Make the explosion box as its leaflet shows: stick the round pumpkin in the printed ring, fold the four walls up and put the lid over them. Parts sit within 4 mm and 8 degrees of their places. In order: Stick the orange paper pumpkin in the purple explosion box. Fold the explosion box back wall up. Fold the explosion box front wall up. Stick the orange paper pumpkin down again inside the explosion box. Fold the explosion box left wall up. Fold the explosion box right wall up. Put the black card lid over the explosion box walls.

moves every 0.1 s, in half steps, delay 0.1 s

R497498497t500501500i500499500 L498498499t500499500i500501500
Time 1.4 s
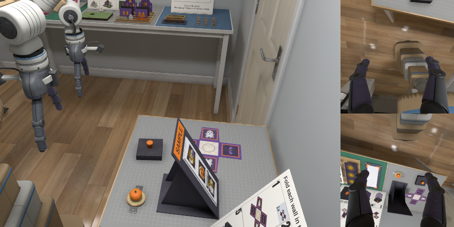C537 R430600373500600500492500600126t500426646i500574647e384532337 L424622459500600500507500400126t500575646i500426647e381542494

R500506503507500501500t500512500i500488500 L498502499495488496500t500488500i500512500
R502516510519498505500 L497508500486468492500
R511534514531496507500t500510499i500490499 L503516497476444491500t500489500i500511500
R525552517540496504500t500507499i500490499 L511524493468426492500t500493500i500510500
R537566512543494494500t500506500i500489500 L520530488461414497500t500494500i500511500
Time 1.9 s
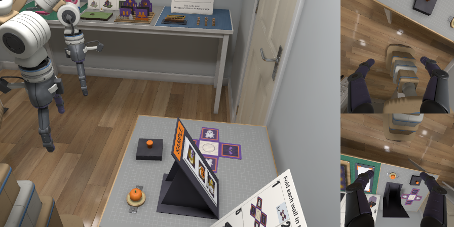C537 R432605376497599515491485598106t500438646i500561647e390536329 L425625458506599489535488407106t500561646i500439647e381546502

R543572504541492481500t500506500i500488500 L527530483456410503500t500495500i500511500
R545574498534490468500t500506500i500488500 L534528476456408513500t500494500i500511500
R548574495523490459500t500507500i500488500 L542528470455410520500t500493500i500511500e517558527
R552570493510492456500t500508500i500488500 L555530464456414529500t500492500i500511500
R555566493498492458500t500508500i500495500e514532489 L567530462457418534500t500492500i500511500
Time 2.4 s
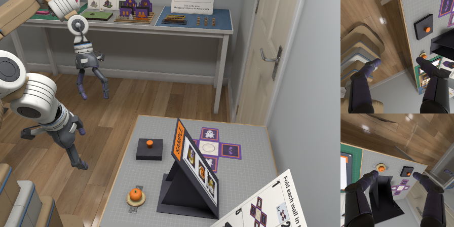C537 R446626377518589541475464590074t500450646i500541647e400556304 L436633451516590461593473477076t500550646i500457647e384564516

R561566495489494460500t500508500i500495500 L585536458459420541500t500492500i500512500
R564562500483496463500t500508500i500496500 L600540455464426545500t500493500i500512500
R567556506480500468500t500508500 L613544455472436541500t500493500i500505500
R566552510476502473500t500503500i500494499 L619546455484446533500t500489500i500506500
R560542512475506480500t500512498i500481496 L614546458497462516500t500488500
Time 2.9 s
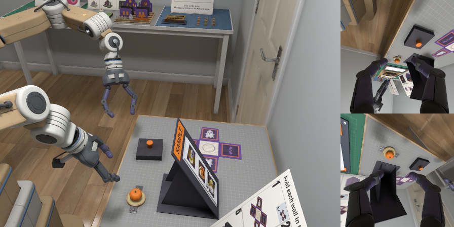C537 R463642378542586529464486592057t500462646i500535646e407562313 L463644440513583446591511539051t500538647i500470647e400578498

R551532516480506484500t500504499i500494499 L605546462510478498500t500495499i500502499e544538340
R537520515486504489500t500501500i500505501 L581534470517492485500t500493498i500514496
R521510509491502492500 L553516479518500481500t500498500i500502500
R509504505 L527504489513504484500t500491498i500511497
R503498503 Lt500501500i500495501
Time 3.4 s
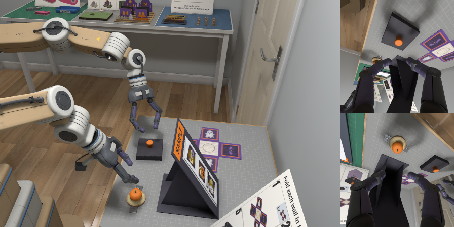C537 R473648380549585518467499594052t500465646i500534646e411565325 L482653433522587455588502547032t500527645i500479645e406586470

L498496499t500500501i500495501
hold
hold
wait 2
R496496499
hold
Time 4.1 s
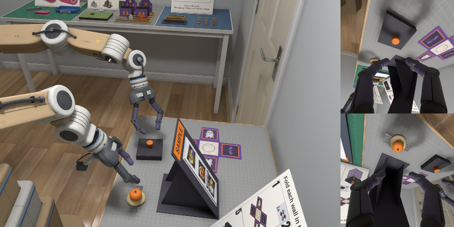C537 R473648380550585518467500594053t500465646i500535646e411565326 L483653433523587456588500547036t500527646i500474646e406586469

hold
R497516500 L490512502t500497499i500502500
R497538500e510522510 L490528502t500495499i500505499
R497564500e518546509 L489544504t500499500i500501500
R499576502e522566505 L489550504t500494499i500508498
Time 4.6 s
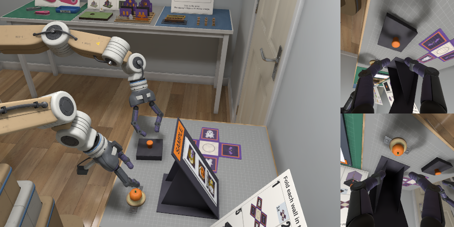C537 R473655380549585518467500594053t500465646i500535646e413569326 L482658434523587456588500547030t500524646i500477646e406589470

R498576499 L490548502t500501500i500499500
R498568499 L490546502i500498501
R497552500 L492532501
R496540499 L493522502i500498501
R496524499 L493512499
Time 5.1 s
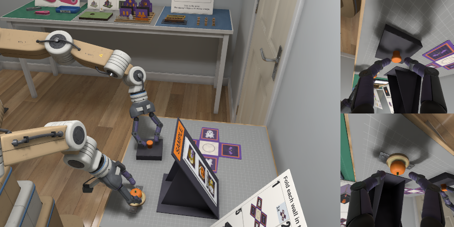C537 R473672380549585518467500594053t500465646i500535646e416581327 L482669434523587456589500547032t500524646i500476647e406596469

R497508500 L492504501
R497500500
R497498500 L493498502
hold
hold
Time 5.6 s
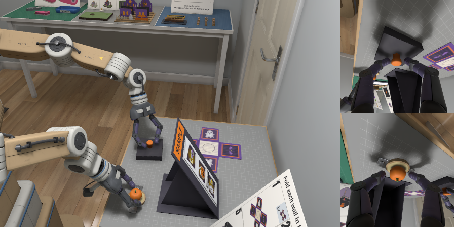C537 R473674380550585518467500594053t500465646i500535646e416583327 L482670434523587456588500547032t500524646i500476647e406597469

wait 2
Rt500504500i500495500 Lt500496501i500505500
hold
R498496499t500504500i500495500 Lt500495500i500505500
Rt500504500i500495500 Lt500494500i500506500
Rt500504500i500495500 Lt500494500i500506500
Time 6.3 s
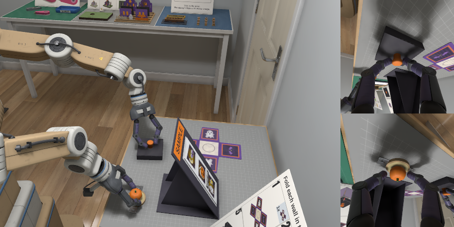C537 R473673380550585518467500594044t500469646i500529647e416583327 L482670434523587456588500547022t500519646i500481647e406597469

Rt500504500i500495500 Lt500499499i500502499
Rt500504500i500495500 Lt500495497i500509496
Rt500504500i500501500 Lt500490495i500517493
Rt500504501i500501500 Lt500486495i500520492
Rt500500501i500497499 Lt500487495i500518492
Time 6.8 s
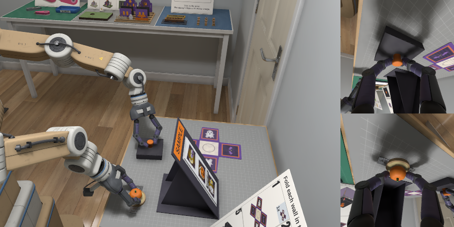C537 R473673380550585518467500594036t500475646i500528647e416583327 L482670434523587456588500547013t500516645i500486645e406597469

R497498500t500503499i500490498 Lt500488496i500516494
Rt500504498i500487497
Rt500505498i500489497
Rt500506498i500489497 Li500517493
hold
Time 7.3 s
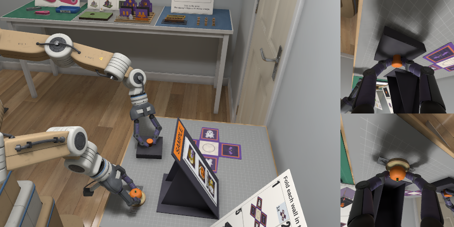C537 R473673380550585518467500594033t500476646i500525646e416583327 L482670434523587456588500547012t500514645i500486646e406597469

Rt500507498
Ri500488497
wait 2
Rt500507498i500487497
R498496499t500508498 L492494501
R498488499 L490488500
R497476500t500509498i500485496 L491482495
R493456505t500509497 L488478480
R490440510 L483482463
R484426523e492454517 L481492456
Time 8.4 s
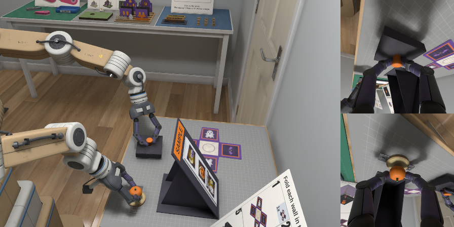C537 R473668380550585518467500594032t500476646i500524647e415578326 L481667431524587456588500547012t500514645i500486646e406594469

R475422537e489448530 L483506461
R469424547t500510497i500485495e488454537 L487514474
R468436546t500511497i500484495 L490516490
R476458532t500512496i500482494 L493508499
R488474518
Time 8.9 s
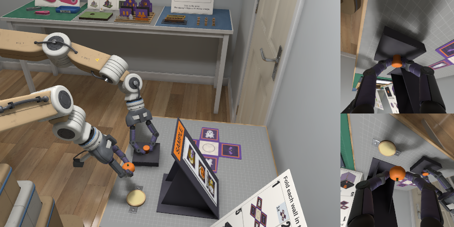C537 R467650390550585518467500594032t500476646i500524647e412567332 L480670424523587456588500547012t500514645i500486646e406596465

R495490506 L493500499
hold
R497498500
L493496502
Lt500493497i500514494
Lt500498499i500505498
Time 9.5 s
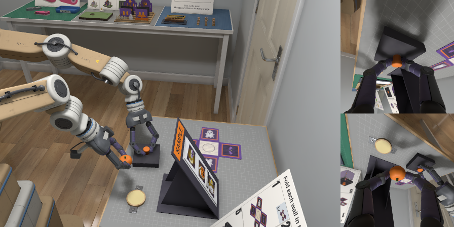C537 R466649392550585518467500594032t500476646i500524646e412566333 L480671424523587456588500547012t500514645i500486646e406596465

Lt500501500i500499500
Lt500503500i500497500
Lt500505500i500495500
Lt500511501i500489500
Lt500511501i500489500
Lt500506501i500494500
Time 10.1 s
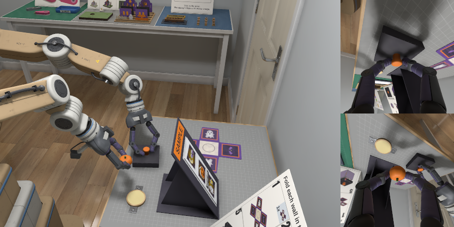C537 R466649392550585518467500594032t500476646i500524646e412566333 L480671424523587456588500547029t500523645i500478646e406596465

hold
hold
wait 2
L492494501
L492482501
L492468501499498502500
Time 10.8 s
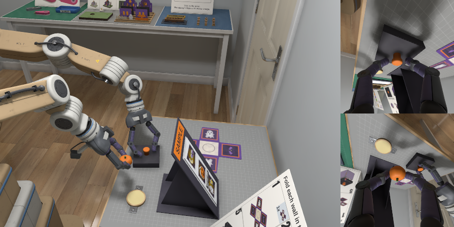C537 R466649392550585518467500594032t500476646i500524646e412566333 L479670424523587456588500547037t500527646i500473646e406595466

L487450503495496506500
L479438504492492514500
L462444505482484532500
L444458506474476551500
L431470506466470565500
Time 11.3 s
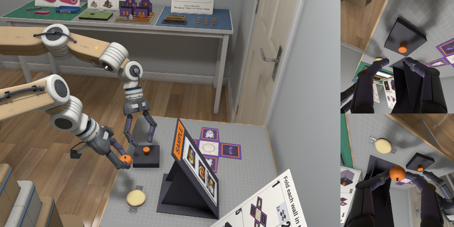C537 R466649392550585518467500594032t500476646i500524646e412566333 L473657424511585448580524555037t500527646i500474646e406589468

L427476505463466568500
L424480508462466569500
L423480510462466569500
L427482508464468566500e498530537
L437482505469474557500e497530529
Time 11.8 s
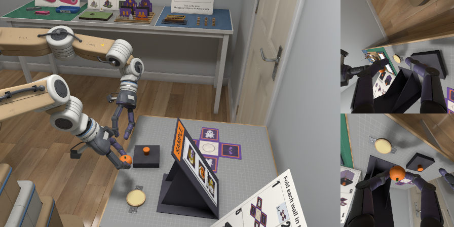C537 R466649392550585518467500594032t500476646i500524646e412566333 L456652426486562423531577556037t500527646i500474646e406594476

L452488502479482539500
L469494500487490523500
L483496499
hold
hold
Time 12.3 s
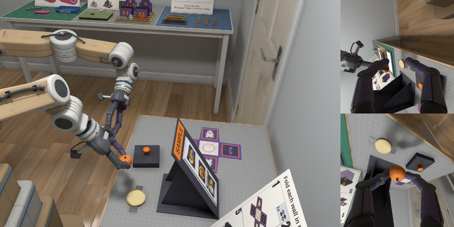C537 R466649392550585518467500594032t500476646i500524646e412566333 L450650426482550415511587549037t500527646i500474646e406597479

hold
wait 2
B500502499
B502506497
B504512494
B506520491
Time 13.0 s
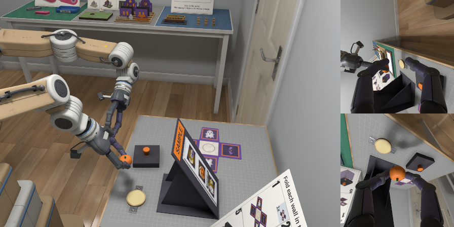C537 R466648392550585518467499594032t500476646i500524646e412566335 L450650426481550415511587549037t500527646i500474646e407597481

B509527488
B511534485
B513540482
B515546479
B517551476
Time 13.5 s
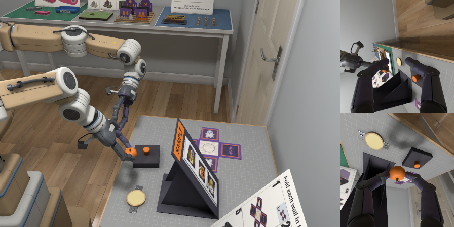C537 R470649402551585515472499596032t500476646i500524646e413566349 L456650437477550417514587548037t500527646i500474646e416597495

B518555474
B520560473
B521564471
B523568469
B523569468
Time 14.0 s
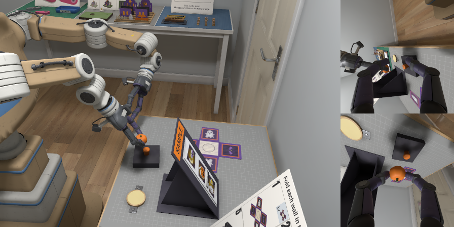C537 R478649419552585510482500598032t500476646i500524646e416566373 L467650456469550419518587547037t500527646i500474646e434597518

B524572467
B524573466
B524573467
B525573467
B524570468
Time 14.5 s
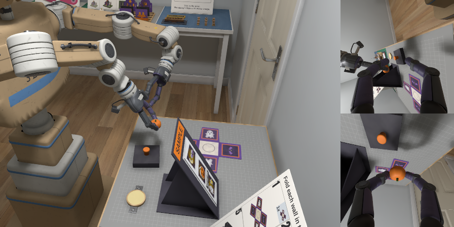C537 R489649440553585504493500600032t500476646i500524646e422566401 L483650477460550423524587544037t500527646i500474646e458597543

B524570468
B522566469
B521564470
B519558473
B518556475
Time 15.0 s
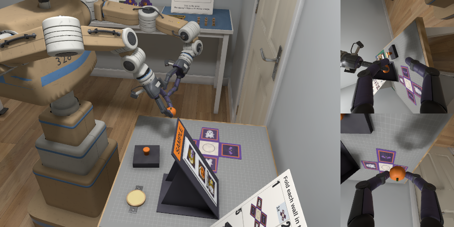C537 R502649457553585498504500600032t500476646i500524646e431566425 L501650495451550428528587541037t500527646i500474646e482597562

B517551477
B515545479
B512538483
B510533485
L492496501 B508525488
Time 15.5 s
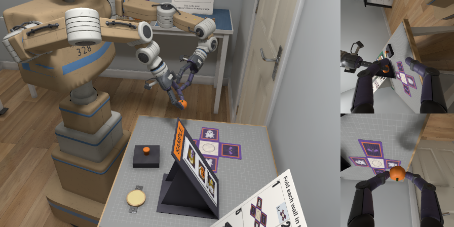C537 R513649468552585494512500599032t500476646i500524646e438566441 L514650506446550432531587539037t500527646i500474646e499597574

B506519491
B504512495
hold
hold
hold
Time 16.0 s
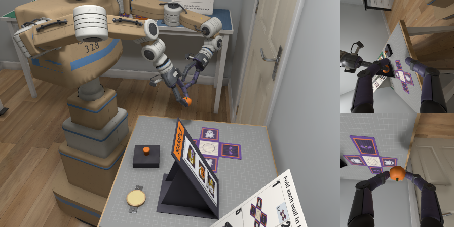C537 R516649471552585493514500599032t500476646i500524646e441566444 L518650509445550433532587538037t500527646i500474646e503597576

hold
hold
R508506483 L490502502
R521514461500502500500 L484506500500502500500
R539526436 L478512498
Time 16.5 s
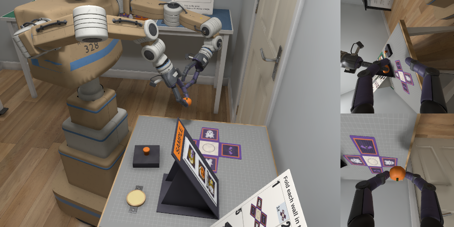C537 R517650469552585493514500599032t500476646i500524646e441568443 L517651509445550433532587538037t500527646i500474646e503598576

R550534419498504499500 L477516497500502500500
R554540410498504499500t500513495i500481494 L474520497500502500500
R556542409500504497500 L471520497500504500500
R548546418 L471518497e501516506
R540550432498502499500t500513496 L474516500500502500500e504516511
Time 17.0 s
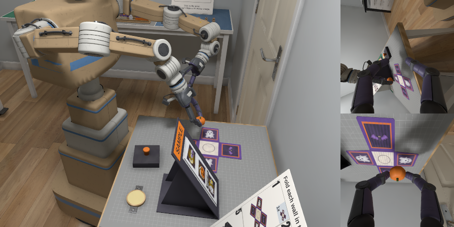C537 R530660448552585491517500598032t500476645i500524646e444581442 L512656507443550435533587537037t500527646i500474646e502602576

R531552453498502499500 L480510502500502500500e503512513
R516548474 L487504503e504506508
R506534487 L489500501e502504507
R499516494 Le502502507
R497502500
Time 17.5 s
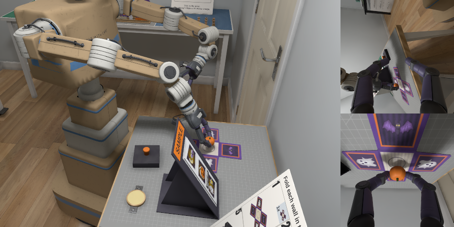C537 R537672438552585491518500598032t500476645i500524646e447592447 L509659507442550435533587537037t500527646i500474646e503604579

hold
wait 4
R494496501
hold
R493496502
hold
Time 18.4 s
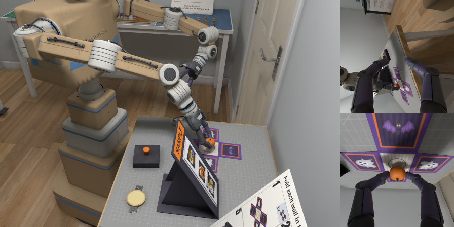C537 R537672438552585490518500598032t500476645i500524646e447592447 L509659507442550435533587537037t500527646i500474646e503604579

R494496501
hold
R494498501
R493502499
R494504498
R494506498
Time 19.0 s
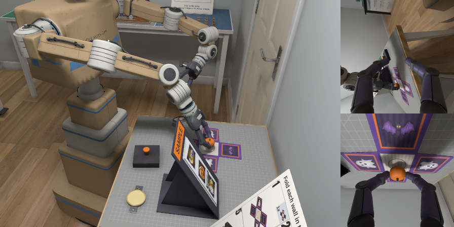C537 R536673438552585490518500598032t500476645i500524646e447592446 L509659507442550435533587537037t500527646i500474646e503604579

R494506501
R494506501
R496504502
R496504502
R496504502
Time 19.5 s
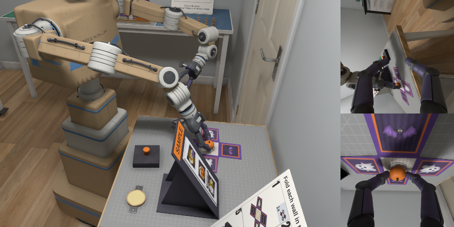C537 R536675438552585490518500598032t500476645i500524646e447594447 L509659507442550435533587537037t500527646i500474646e503604579

R494506501
R494510501
R496496502
R496496502
hold
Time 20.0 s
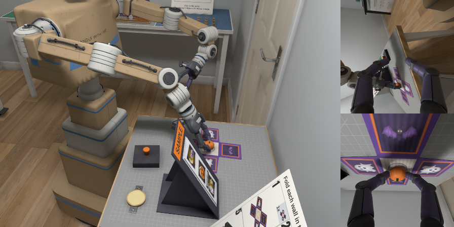C537 R536675438552585490518500598032t500476645i500524646e447594447 L509659507442550435533587537037t500527646i500474646e503604579

hold
hold
hold
R494494501
R494490501
R494486501
